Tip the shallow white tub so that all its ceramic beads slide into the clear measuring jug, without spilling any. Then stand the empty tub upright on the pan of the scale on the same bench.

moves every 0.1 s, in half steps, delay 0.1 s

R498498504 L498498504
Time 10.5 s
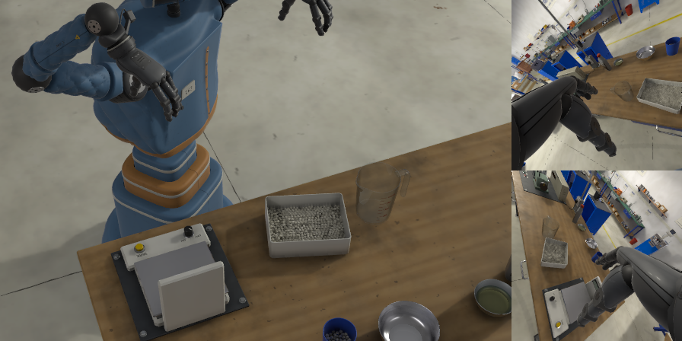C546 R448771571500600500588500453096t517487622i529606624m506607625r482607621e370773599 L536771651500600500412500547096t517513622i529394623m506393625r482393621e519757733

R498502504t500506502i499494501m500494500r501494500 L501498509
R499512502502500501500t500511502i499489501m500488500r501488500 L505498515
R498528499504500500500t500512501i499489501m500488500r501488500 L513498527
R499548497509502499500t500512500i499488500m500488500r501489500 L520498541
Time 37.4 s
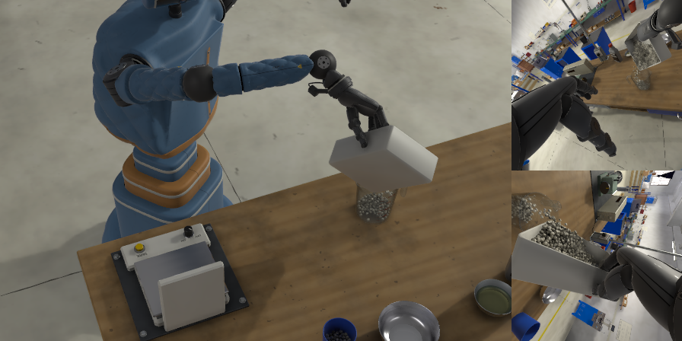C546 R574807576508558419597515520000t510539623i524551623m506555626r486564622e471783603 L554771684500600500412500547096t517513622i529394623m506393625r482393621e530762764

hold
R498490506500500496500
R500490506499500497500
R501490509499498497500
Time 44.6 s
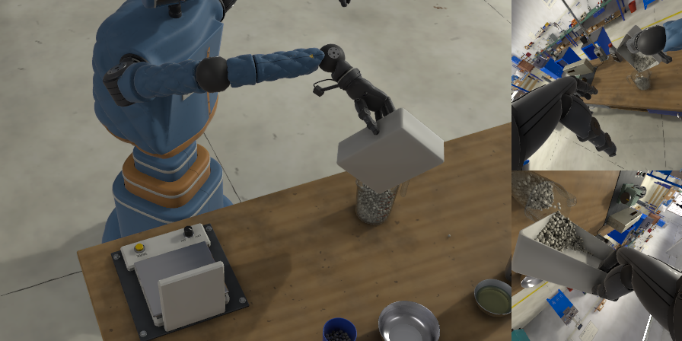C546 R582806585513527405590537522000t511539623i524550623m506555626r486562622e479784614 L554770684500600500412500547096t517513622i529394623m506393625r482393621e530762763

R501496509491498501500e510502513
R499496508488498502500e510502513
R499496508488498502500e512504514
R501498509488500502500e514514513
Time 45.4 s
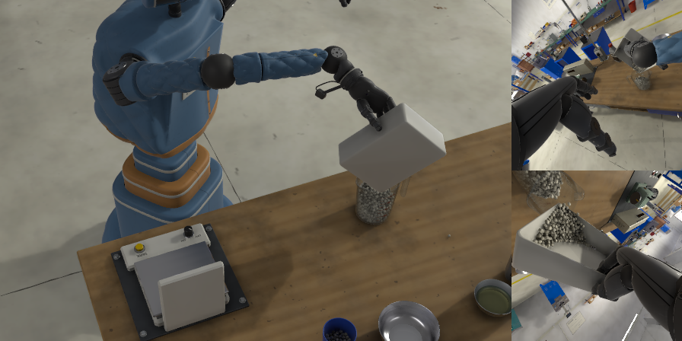C546 R584807588512508401589543514000t511539623i524550622m506555626r486561621e482785619 L554771684500600500412500547096t517513622i529394623m506393625r482393621e530762764

R501496509483504499500
R501498509483502499500
R500496511484500497500e511516509
R498496510486500498500e511520505
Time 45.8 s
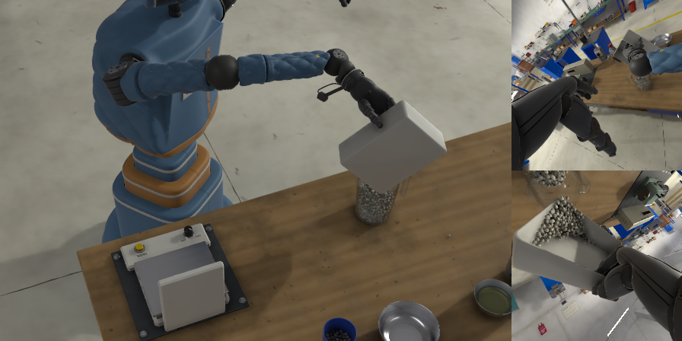C546 R585806590510497401589545508000t511539623i524549622m506555625r486561621e484788621 L554771684500600500412500547096t517513622i529394623m506393625r482393621e530762764

R497498507490502498500e509522504
Re507514505
R497496501498500499500
hold
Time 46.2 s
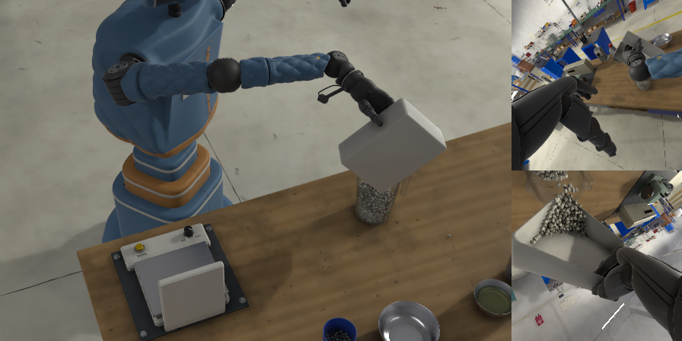C546 R585806591509491401589544504000t511539623i524549622m506555625r486561621e485790621 L554771684500600500412500547096t517513622i529394623m506393625r482393621e530762764

R496496500
hold
hold
hold
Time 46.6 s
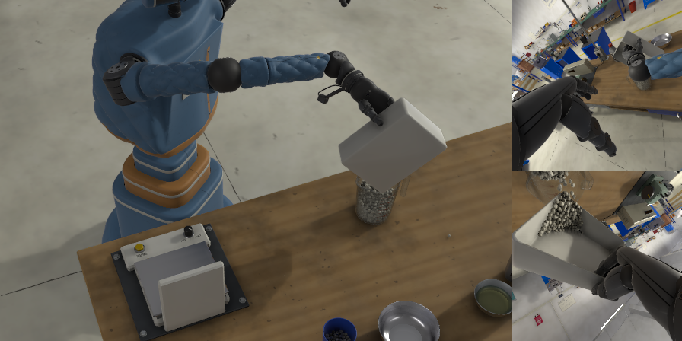C546 R585806591509491401589544504000t511539623i524549622m506555625r486561621e485790621 L554771684500600500412500547096t517513622i529394623m506393625r482393621e530762764

hold
hold
hold
hold
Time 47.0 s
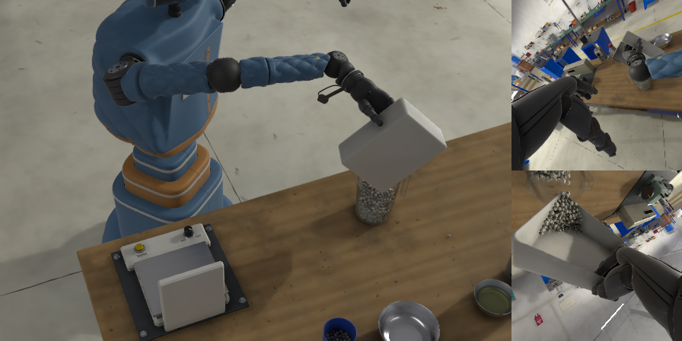C546 R585806591509491401589544504000t511539623i524549622m506555625r486561621e485790621 L554771684500600500412500547096t517513622i529394623m506393625r482393621e530762764

hold
hold
hold
R497496501496500498500
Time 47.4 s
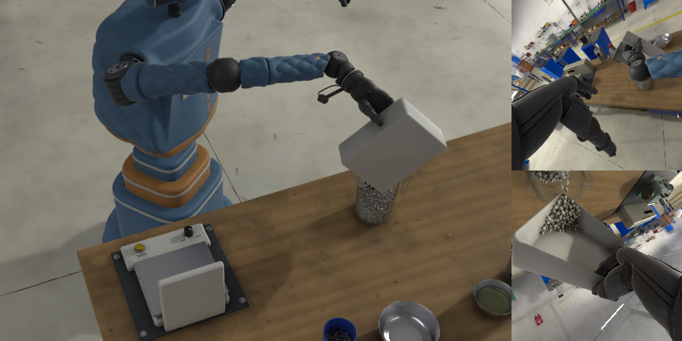C546 R585806591509491401589544504000t511539623i524549622m506555625r486561621e485790621 L554771684500600500412500547096t517513622i529394623m506393625r482393621e530762764

R497496501494500500500
R498498504490500498500t509537481i499488494m500487493r500495498e508520501
R498498504488500497500
R499500502488500497500e511522500
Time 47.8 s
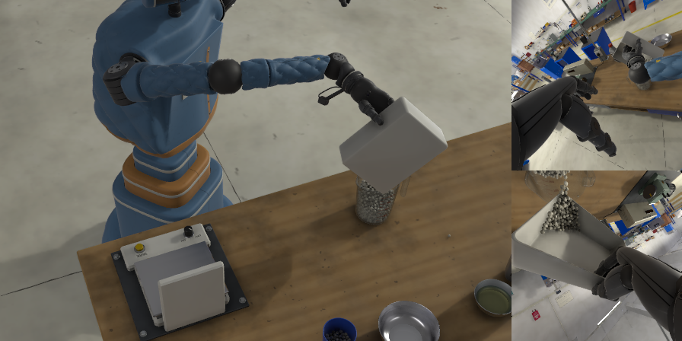C546 R585807592509485402590544502000t511539623i524549622m506554625r486561621e486792621 L554771684500600500412500547096t517513622i529394623m506393625r482393621e530762764

R500496504488500497500
R499498508488498497500e507518503
R497498512488498497500e508520501
R495500513487500499500e509520504
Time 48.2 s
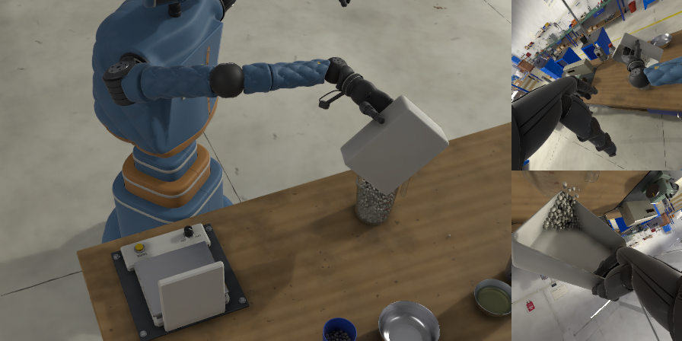C546 R586807593510476404590543498000t510539623i524549622m506555625r486561621e487795621 L554770684500600500412500547096t517513622i529394623m506393625r482393621e530762764

R496500516487500499500e507520505
R495500517487498499500e506516502
R494498519487498499500e507514505
R494502519487498501500e508518506
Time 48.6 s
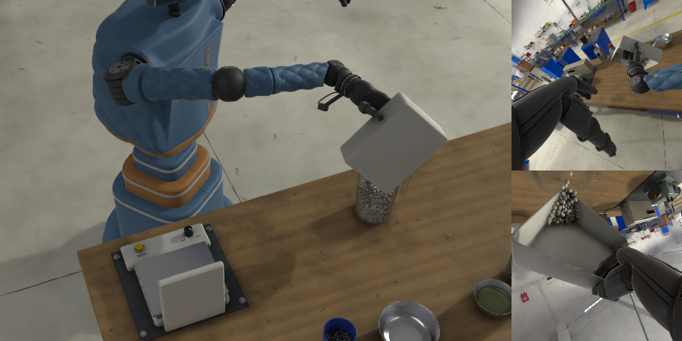C546 R586807597511468406590542496000t510539623i524549622m506555625r486561621e487797621 L554770684500600500412500547096t517513622i529394623m506393625r482393621e530762764

R494504519487498501500e509520504
R493502521486498498500e507520503
R493502521486498498500e507522503
R491502520486500498500
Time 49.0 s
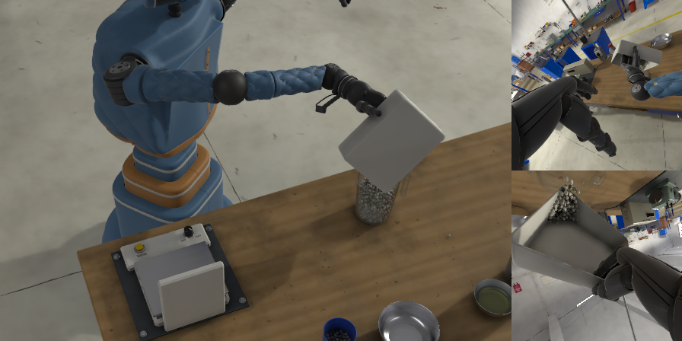C546 R585808602512458410590542493000t510539623i524549622m506555625r486561621e488800621 L554771684500600500412500547096t517513622i529394623m506393625r482393621e530762764

R491504520486500498500
R493506521486500498500e508524508
R495506522486500498500e508528508
R493506521487502499500e510526513
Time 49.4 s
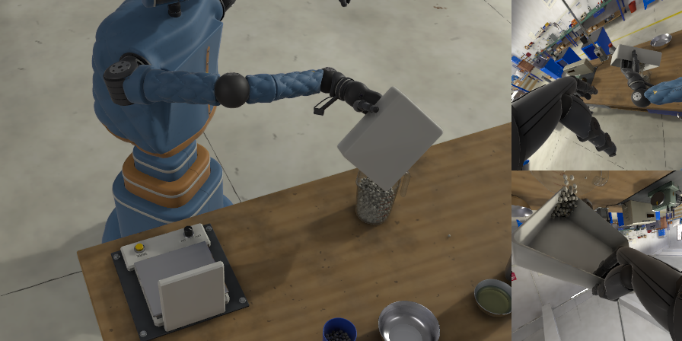C546 R584810607512448416591540488000t510539623i524549622m506555625r486561621e490805622 L554771684500600500412500547096t517513622i529394623m506393625r482393621e530762764

R493506521486502498500e509524515
R494508519486502498500e507524514
R495508517487502499500e508528512
R495502511492502499500r500497499
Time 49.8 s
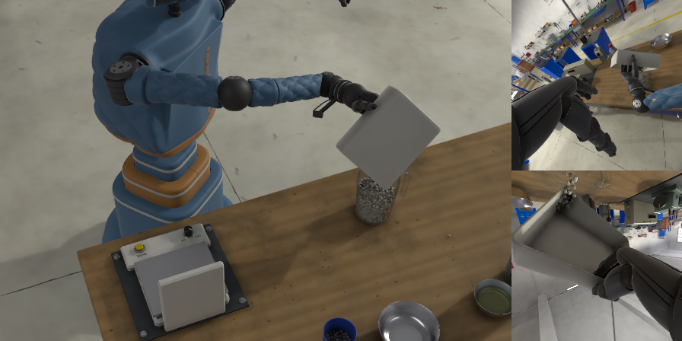C546 R584812612510439421591538483000t510539623i524549622m506554625r486560621e491809624 L554771684500600500412500547096t517513622i529394623m506393625r482393621e530762764

R494498504
hold
hold
hold
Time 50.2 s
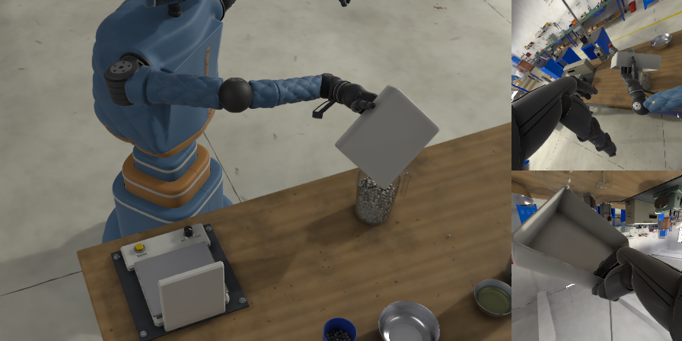C546 R583812613510438422591538482000t510539623i524549622m506554625r486561621e491810624 L554770684500600500412500547096t517513622i529394623m506393625r482393621e530762764

hold
hold
R497496497
R496498494
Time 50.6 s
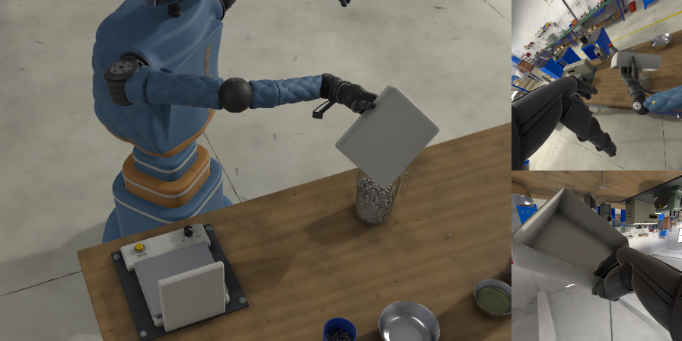C546 R583812612510438422591538482000t510539623i524549622m506555625r486561621e491810624 L554770684500600500412500547096t517513622i529394623m506393625r482393621e530762764

hold
hold
hold
R496488500500500500500
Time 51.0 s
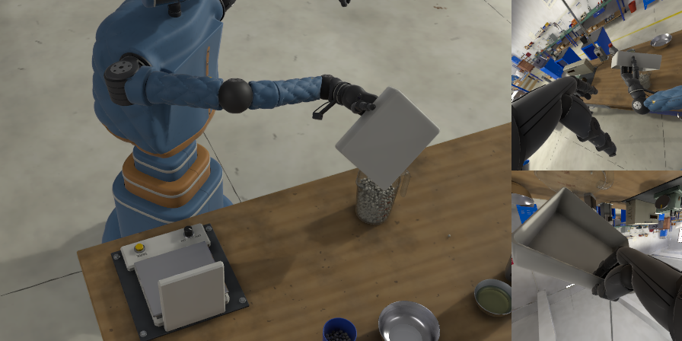C546 R583812612510438422591538482000t510539623i524549622m506555625r486561621e491810624 L554771684500600500412500547096t517513622i529394623m506393625r482393621e530762764

R492476499504500502500
R484464491511500500500e493494480
R476454485516502498500e487480475
R467454480523502501500e482464471
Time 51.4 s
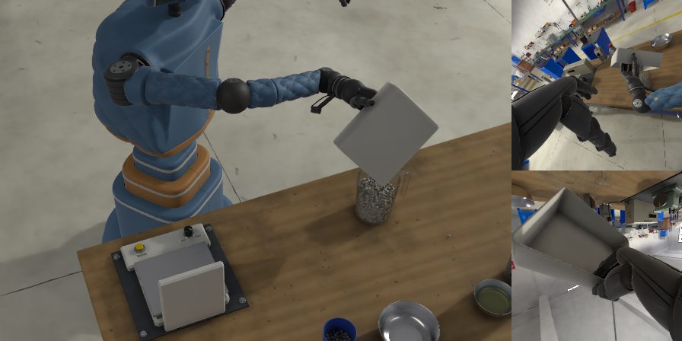C546 R581806610510445417590540484000t510539623i524549622m506555625r486561621e489806620 L554770684500600500412500547096t517513622i529394623m506393625r482393621e530762764

R460456477530502502500e478462465
R453464472534504501500
R449472468534502501500
R444476468534500501500
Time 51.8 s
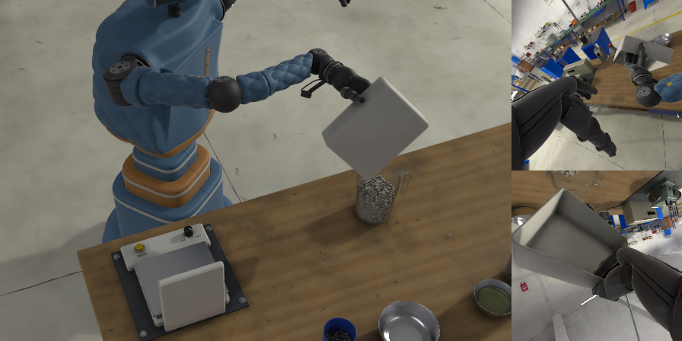C546 R573800605510464407589544492000t510539623i524549622m506555625r486561621e485800613 L554771684500600500412500547096t517513622i529394623m506393625r482393621e530762764

R441478469535498499500t510538480i499489494
R440482468535498499500
R440486468534496501500
R438490467534496501500
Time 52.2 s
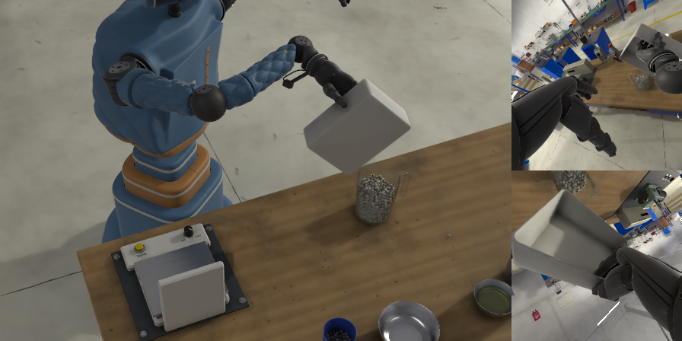C546 R560798597512491401589546507000t510539623i524549622m506555625r486561621e475796600 L554770684500600500412500547096t517513622i529394623m506393625r482393621e530762764

R436490467535496499500e448498448
R434494466535496499500e444500448
R430494464535498499500
R428500461533500499500
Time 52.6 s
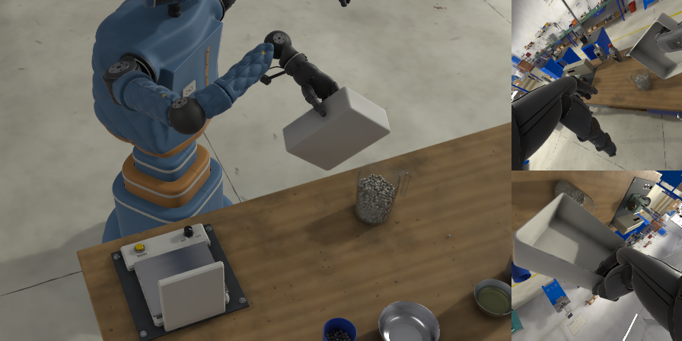C546 R546798589516518403588542522000t510539623i524549622m506555625r486561621e463796587 L554770684500600500412500547096t517513622i529394623m506393625r482393621e530762764

R424502459533500499500
R420504458533502499500
R418506457531504498500
R418510459529506497500
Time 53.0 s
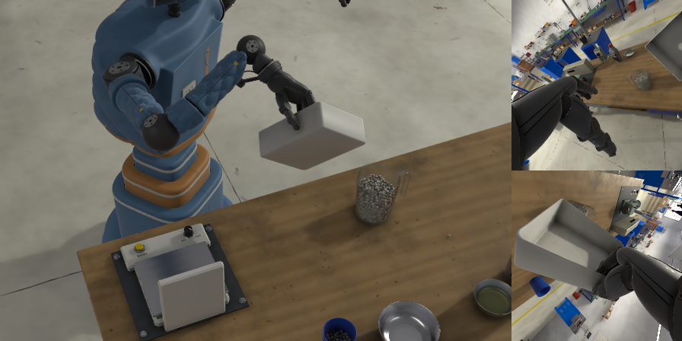C546 R529800580516542410588535532000t510540623i524550622m506555625r486561621e447800577 L554770684500600500412500547096t517513622i529394623m506393625r482393621e530762764

R416512458529506497500
R415516455529506497500e415524475
R415518455529508497500e408520481
R414520457528508496500e408524487
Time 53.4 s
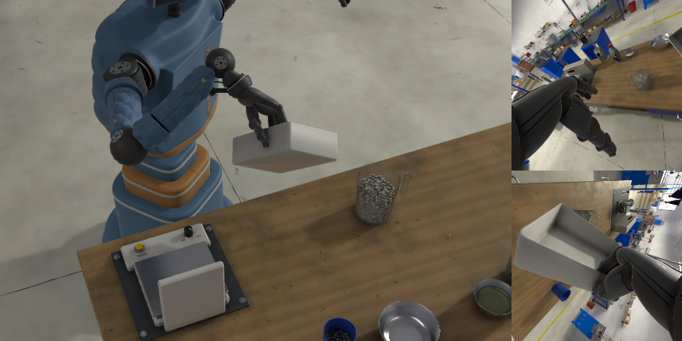C546 R508805569513563423591524535000t510540623i524550622m506555625r486562621e423806569 L554770684500600500412500547096t517513622i529394623m506393625r482393621e530762764

R414520457528506496500e412534493
R416526458528506496500e411534500
R416526458526508496500e406522508
R416528458526508494500
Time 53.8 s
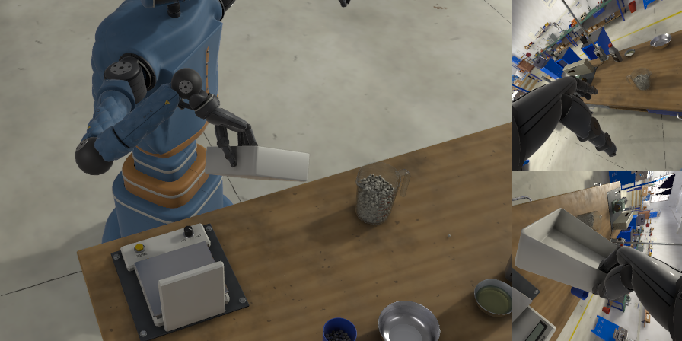C546 R489812559511577437593514534000t510540623i524551622m506555625r486562621e401813569 L554771684500600500412500547096t517513622i529394623m506393625r482393621e530762764

R418530459528506495500i499486493
R419534460528506495500
R422536459528506495500
R421540460528506495500
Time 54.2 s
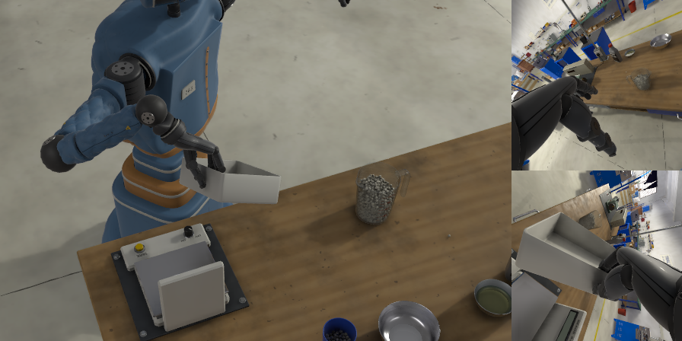C546 R473819551512587452595504532000t510540623i524551623m506555625r486562621e384815573 L554770684500600500412500547096t517513622i529394623m506393625r482393621e530762764

R421542460528508495500
R425544462527508492500
R429548463527508492500
R431550462529508493500e468506524
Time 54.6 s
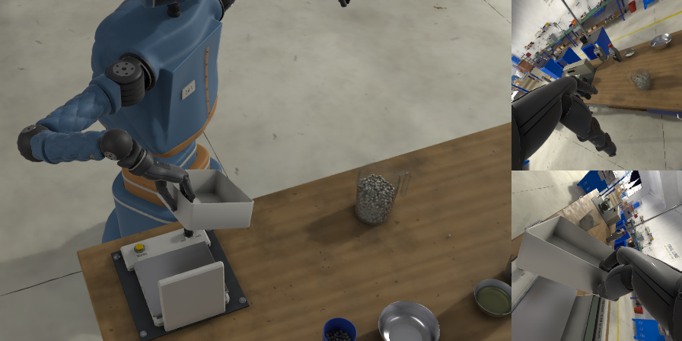C546 R456830542515595471596493526000t510541623i524552623m506555626r486562621e368815582 L554770684500600500412500547096t517513622i529394623m506393625r482393621e530762764

R435554464530506491500e481512514
R439558466530506491500t510536481i499484492r500496499
R442562467530508491500
R449568468525508491500
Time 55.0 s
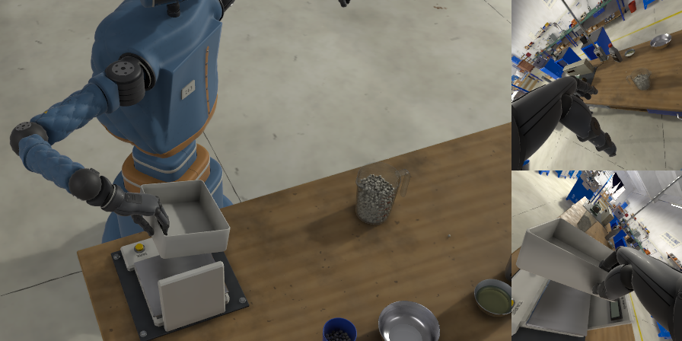C546 R442844534520598493597481518000t510541623i524552623m506555626r486562621e362817587 L554770684500600500412500547096t517513622i529394623m506393625r482393621e531762764

R455572468521506491500
R467570471515504495500
R478562475507502499500
R488552482503500499500
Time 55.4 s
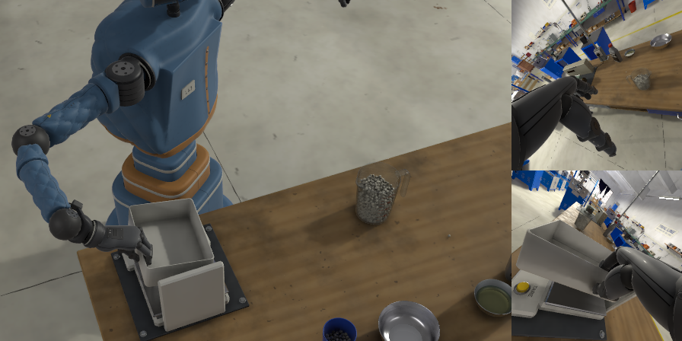C546 R433862526525597507596474511000t510541623i524552623m506555626r486562621e364819585 L554770684500600500412500547096t517513622i529394623m506393625r482393621e531762764

R496540488
R499524493
R499512497
R499504502
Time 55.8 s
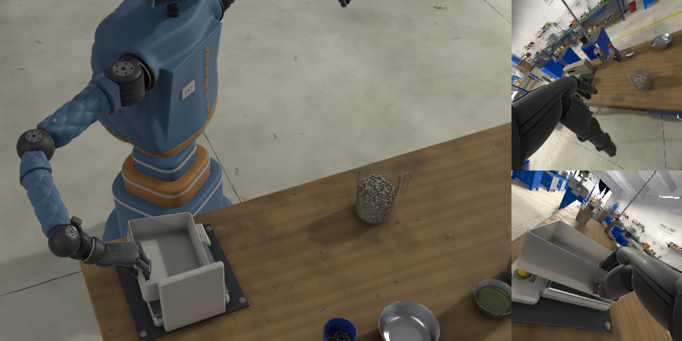C546 R433870524525597507596474511000t510541623i524552623m506555626r486562621e367819583 L554770684500600500412500547096t517513622i529394623m506393625r482393621e531762764

Ri499483491m500486492
hold
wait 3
R501494507
hold
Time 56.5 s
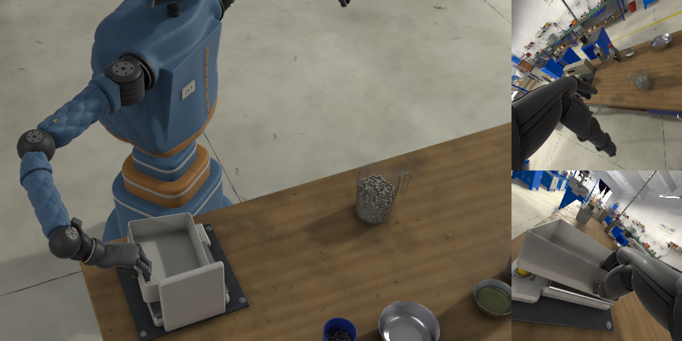C546 R433870524525597507596474511000t510541623i524552623m506555626r486562621e367819583 L554770684500600500412500547096t517513622i529394623m506393625r482393621e531762764

R500494504
hold
hold
R501498498502498496500
R500502494504498495500
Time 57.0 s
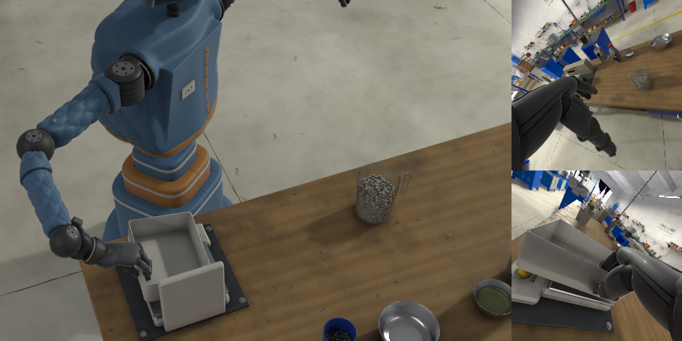C546 R433870525525597507596474511000t510541623i524552623m506555626r486562621e366819583 L554770684500600500412500547096t517513622i529394623m506393625r482393621e531762764

R501508487506494492500
R503510482507492488500t511535481i499482490
R504512480509492489500
R503512484506494492500
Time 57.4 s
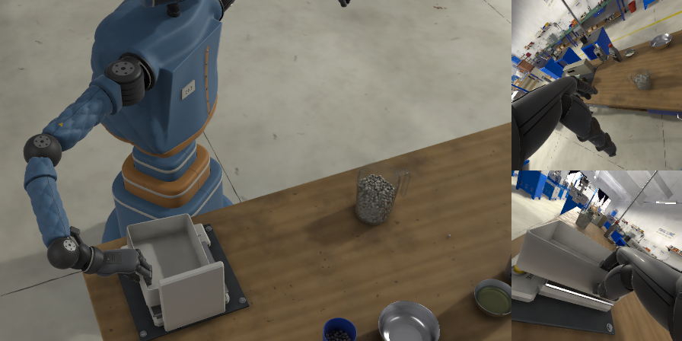C546 R434873521531594513593467514000t510541623i524552623m506555626r486562621e376821577 L554770684500600500412500547096t517513622i529394623m506393625r482393621e531762764

R501510492
R498508499
R498504504
R500502504501500498500
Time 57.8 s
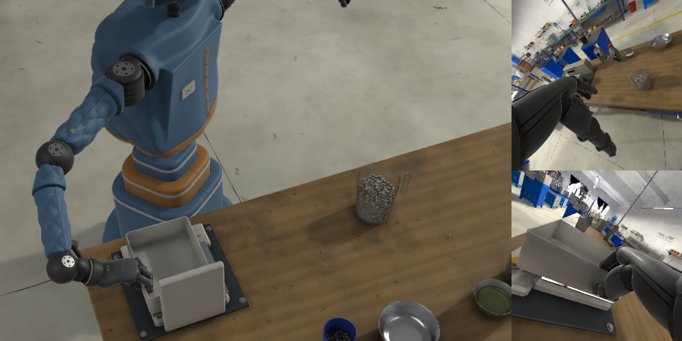C546 R434876519533593515592464515000t511541623i524552623m506555626r486562621e380822575 L554770684500600500412500547096t517513622i529394623m506393625r482393621e531762764

hold
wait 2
Rt505519493i499490496m500492497r500498500
R499498502500500500500t500499500i500499500m500499500r500499500
Ri500501500m500501500r500501500
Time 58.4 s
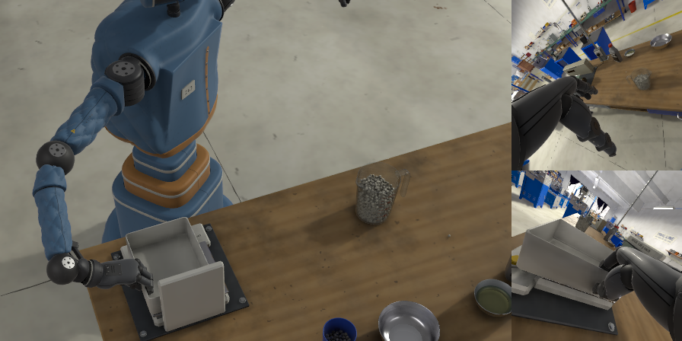C546 R434876519534593516592464515000t510541623i524552623m506556626r486562621e380822575 L554770684500600500412500547096t517513622i529394623m506393625r482393621e531762764

R498498504t500499500i500501500m500502500r500502500
Rt500499499i500502499m500502499r500503500
Rt500498499i500502499m500502499r500503500
Rt503490500i501510500m500508499r499507499
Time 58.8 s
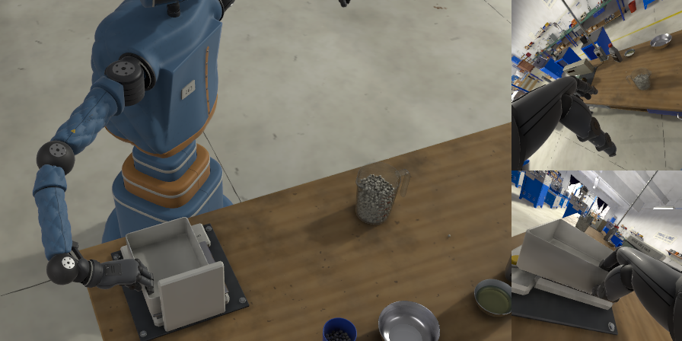C546 R434876519534593516592464515002t510538623i524555623m506558626r486565622e380822575 L554770684500600500412500547096t517513622i529394623m506393625r482393621e531762764

Rt505485500i502517501m500512499r499510499
Rt505482501i502520502m500514500r499511500
Rt503482501i502520501m500515500r499514501
Rt502482501i502518501m500517500r499516501
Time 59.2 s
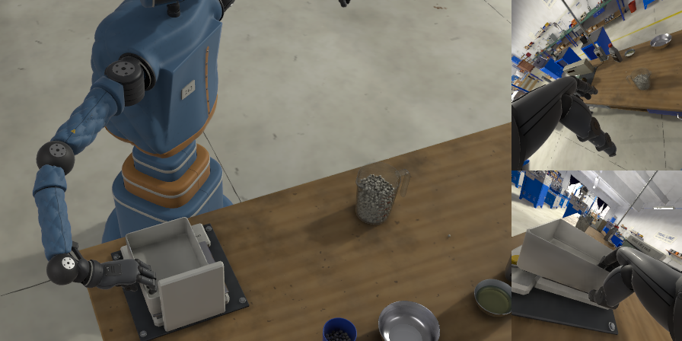C546 R434877519534593516592464515034t515522623i526573624m506571625r485576621e380822575 L554770684500600500412500547096t517513622i529394623m506393625r482393621e531762764

Rt501483500i502518500m500518499r498518500
Rt501488500i501510500m500513500r499513499
Ri500503500r499506499
Rm500502500r500500499
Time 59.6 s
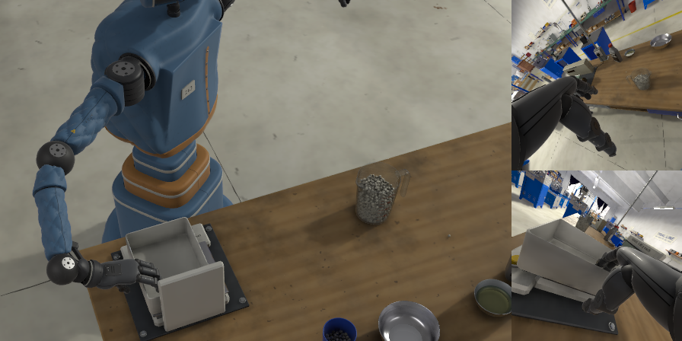C546 R434876519534593516592464515071t516504624i528592625m506591625r483595621e380822575 L554770684500600500412500547096t517513622i529394623m506393625r482393621e531762764

Ri500499500r500497500
R499492502r500497500
R499486502
R498474504
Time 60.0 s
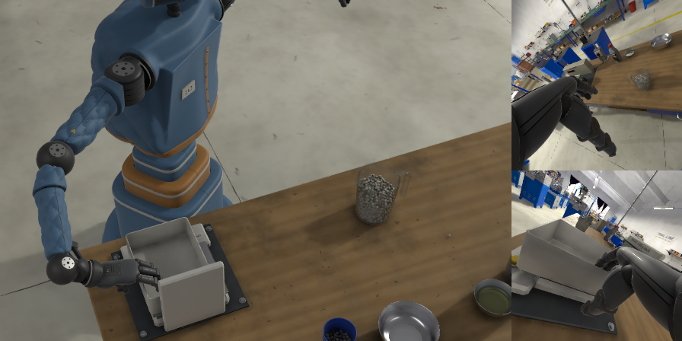C546 R434876519534593516592464515073t517502624i528591625m506591625r483592621e380822575 L554770684500600500412500547096t517513622i529394623m506393625r482393621e531762764

R498458504e494500504
R498444504e492502503
R497428503e493500506
R490418502e497500503 Le502500496
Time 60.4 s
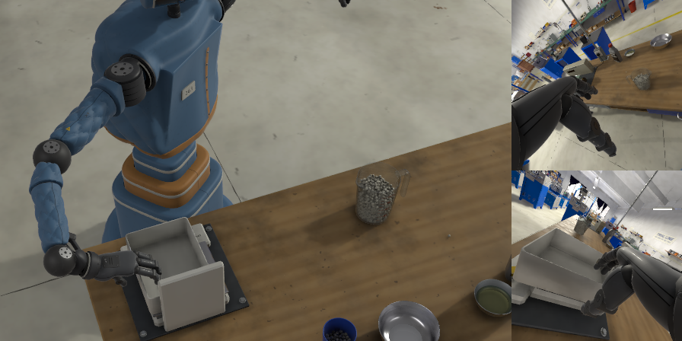C546 R434866519534593516592464515073t517502624i528591625m506591625r483592621e378822576 L554770684500600500412500547096t517513622i529394623m506393625r482393621e531762763

R478414500
R470422498
R464442498
R468460499
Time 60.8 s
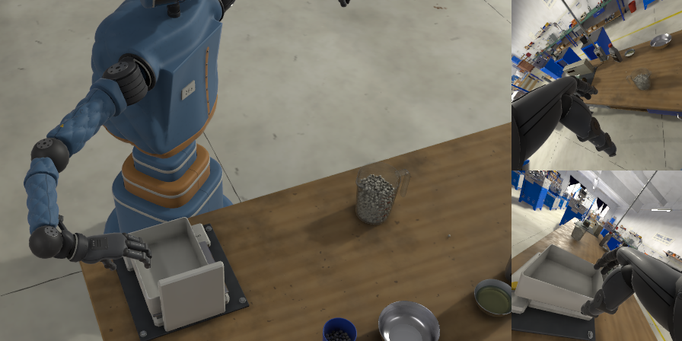C546 R429849518534593515592464515073t517502624i528591625m506591625r483592621e377821577 L554770684500600500412500547096t517513622i529394623m506393625r482393621e531762763

R476474501
R487486501
hold
hold
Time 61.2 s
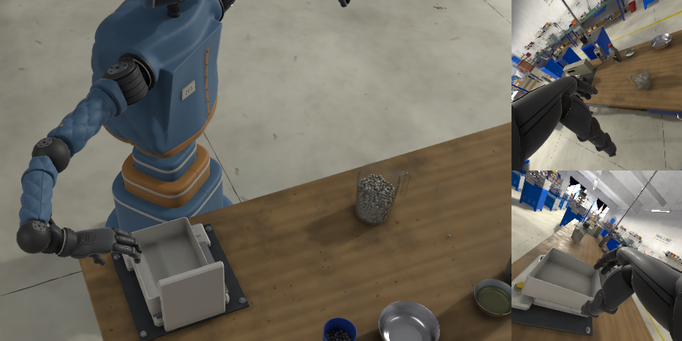C546 R424845517534593516592464515073t517502624i528591625m506591625r483592621e378820576 L554770684500600500412500547096t517513622i529394623m506393625r482393621e531762763

hold
hold
hold
hold
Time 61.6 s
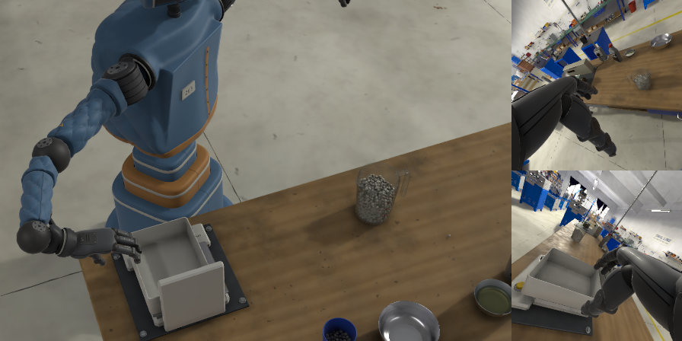C546 R424845517534593516592464515073t517502624i528591625m506591625r483592621e378820576 L554770684500600500412500547096t517513622i529394623m506393625r482393621e531762763

hold
hold
hold
hold
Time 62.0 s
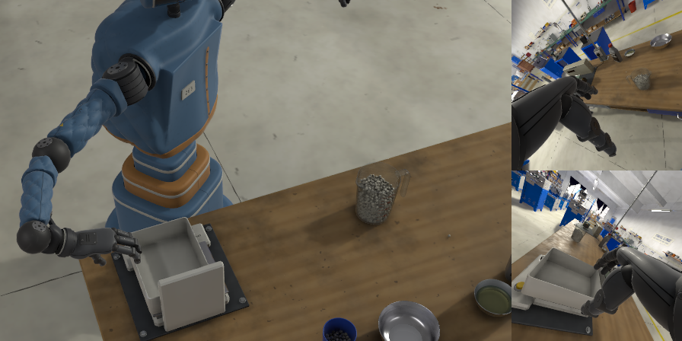C546 R424845517534593516592464515073t517502624i528591625m506591625r483592621e378820576 L554770684500600500412500547096t517513622i529394623m506393625r482393621e531762763

done
